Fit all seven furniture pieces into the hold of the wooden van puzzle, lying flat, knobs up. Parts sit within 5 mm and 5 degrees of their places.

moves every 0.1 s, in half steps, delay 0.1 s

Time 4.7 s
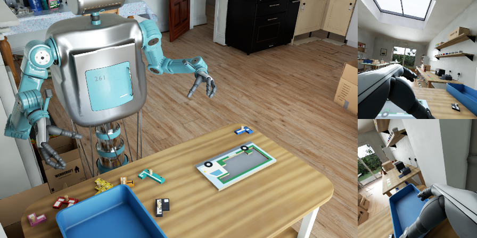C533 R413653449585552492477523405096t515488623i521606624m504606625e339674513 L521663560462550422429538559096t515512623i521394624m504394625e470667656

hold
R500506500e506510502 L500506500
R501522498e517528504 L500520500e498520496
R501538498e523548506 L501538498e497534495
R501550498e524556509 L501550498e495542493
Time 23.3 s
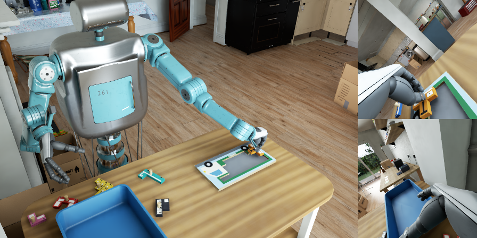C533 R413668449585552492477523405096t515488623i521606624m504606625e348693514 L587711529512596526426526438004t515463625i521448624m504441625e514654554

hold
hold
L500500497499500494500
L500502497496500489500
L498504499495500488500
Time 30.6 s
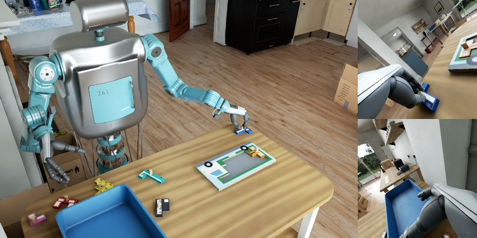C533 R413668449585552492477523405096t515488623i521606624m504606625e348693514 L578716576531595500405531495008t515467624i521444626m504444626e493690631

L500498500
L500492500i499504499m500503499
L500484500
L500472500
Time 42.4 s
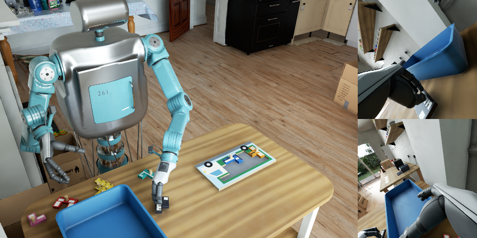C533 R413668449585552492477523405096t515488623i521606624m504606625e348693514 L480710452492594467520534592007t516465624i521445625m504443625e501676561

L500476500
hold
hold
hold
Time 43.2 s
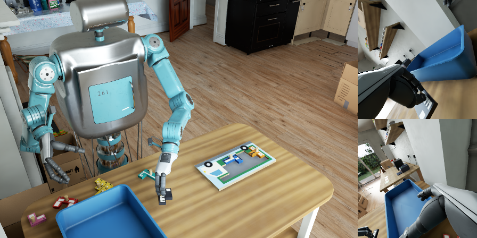C533 R413668449585552492477523405096t515488623i521606624m504606625e348693514 L486702456496595468508533594007t516465624i521444625m504443625e503677564

L566494539501462498500
L568498541501462498500e509518536
L568498541501462498500
L568498541504462498500
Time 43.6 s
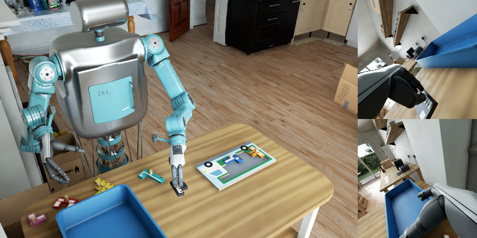C533 R413668449585552492477523405096t515488623i521606624m504606625e348693514 L499701463505595468485532594007t516465624i521444625m504443625e504681570

L566502539504462498500
L566500539501462498500
L568500541503462500500
L568502541503462500500
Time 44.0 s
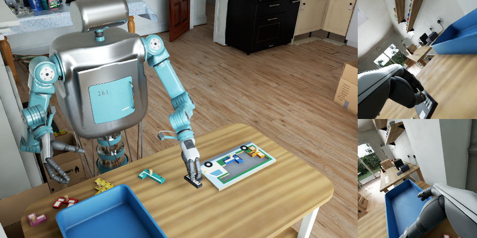C533 R413668449585552492477523405096t515488623i521606624m504606625e348693514 L514701472513595472460531586007t516465624i521444625m504443625e504683576

L567500538504462498500
L567502538504462498500
L569500539503462500500
L568500541503462500500e507496504
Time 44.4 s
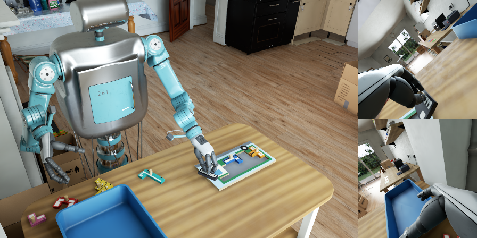C533 R413668449585552492477523405096t515488623i521606624m504606625e348693514 L528701481520596479437529572007t516465624i521444625m504443625e504685578

L569500539503462500500e510494500
L569500539503460500500e507494498
L569500539503462500500
L569500539503462500500
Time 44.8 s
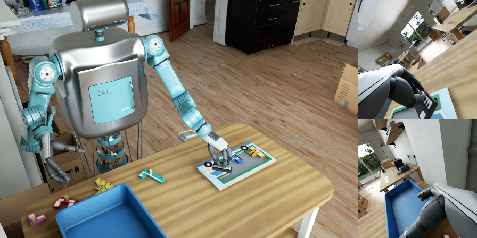C533 R413668449585552492477523405096t515488623i521606624m504606625e348693514 L543701490525596487419527552007t516465624i521444625m504443625e505684579

L569500539503462500500
L567500538502462501500
L567500538502462501500
L569500539502462501500
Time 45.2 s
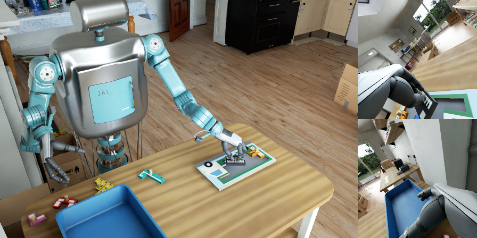C533 R413668449585552492477523405096t515488623i521606624m504606625e348693514 L558701498526596496408526528007t516465624i521444625m504443625e507682577

L570498540503462500500
L570500540503462500500
L569502539502462501500
L569502536502462501500
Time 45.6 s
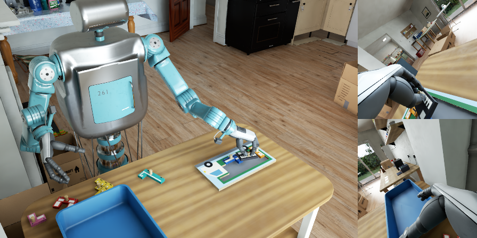C533 R413668449585552492477523405096t515488623i521606624m504606625e348693514 L573701507525597504403525502007t516465624i521444625m504443625e509678573

L564506535502464501500
L557512532502468501500
L542522525502478501500
L525532513500488500500
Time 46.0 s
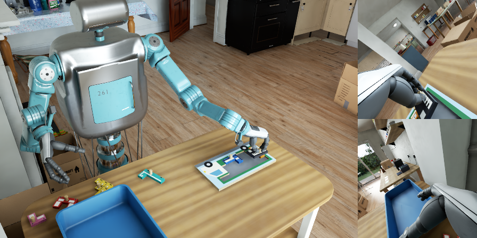C533 R413668449585552492477523405096t515488623i521606624m504606625e348693514 L587704515521597512406523477007t516465624i521444625m504443625e514669566

L511534506
L502528501
L500516500
hold
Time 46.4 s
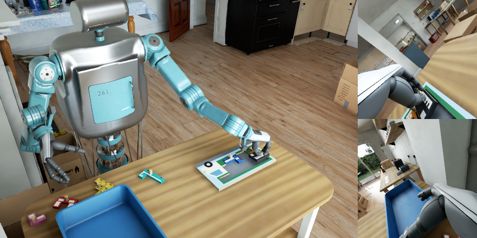C533 R413668449585552492477523405096t515488623i521606624m504606625e348693514 L588710516521597512406524475007t516465624i521444625m504443625e513669565

hold
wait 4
L501502498503500503500
L501502498506502508500
L501502496507502511500
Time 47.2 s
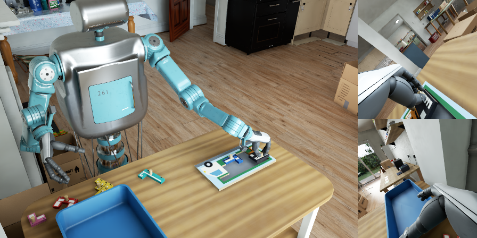C533 R413668449585552492477523405096t515488623i521606624m504606625e348693514 L588710516521597513406523475007t516465624i521444625m504443625e513669565

L503502497506500508500
L503504497505500504500
L501506498
hold
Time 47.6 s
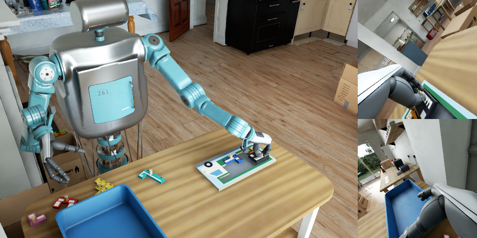C533 R413668449585552492477523405096t515488623i521606624m504606625e348693514 L588711515515597517405519477007t516465624i521444625m504443625e514664561

L500504500
L500508500
L500514500
L500512500
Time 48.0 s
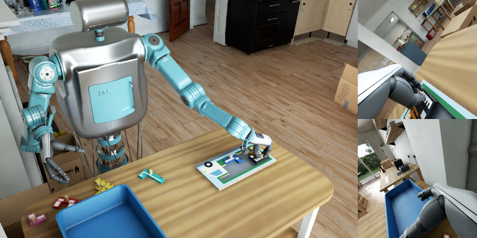C533 R413668449585552492477523405096t515488623i521606624m504606625e348693514 L588713515515597517405519477007t516465624i521444625m504443625e514664561

L503508500
L503504500
L501504498
L500504500
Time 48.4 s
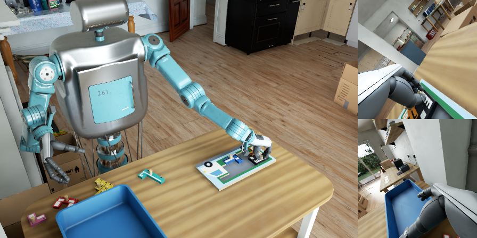C533 R413668449585552492477523405096t515488623i521606624m504606625e348693514 L589714515515597517405519477007t516465624i521445625m504443625e514664560

hold
hold
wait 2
L500502500t499498500m500501500
L500504500t500501500i500499500m500501500
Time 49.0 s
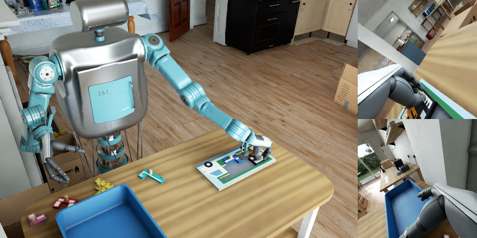C533 R413668449585552492477523405096t515488623i521606624m504606625e348693514 L589715515515597517405519477006t516465624i521445625m504443625e514664560

Lm500499500
Lt500502500i500498500m500498500
Lt500503500i500497500m500497500
Lt500504500i500496500m500497500
Lt500507500i500492500m500494500
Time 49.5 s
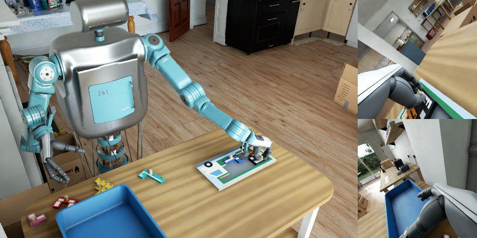C533 R413668449585552492477523405096t515488623i521606624m504606625e348693514 L589715515515597517405519477010t515467624i521443625m504441626e514664560

Lt500508500
Lt500508500
L500490500t500507501
L500474500t500507501i500499500m500499500
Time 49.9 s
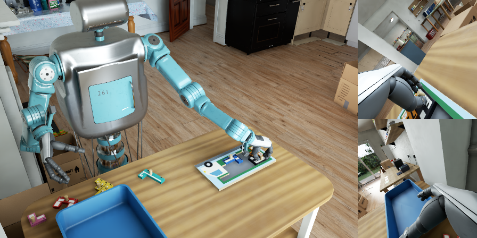C533 R413668449585552492477523405096t515488623i521606624m504606625e348693514 L589715515515597517405519477021t515472624i521435625m504435626e514663560

L502458501t500501501i500498500m500498500
L500448500t500497500
L500446500
L502450501e513490506
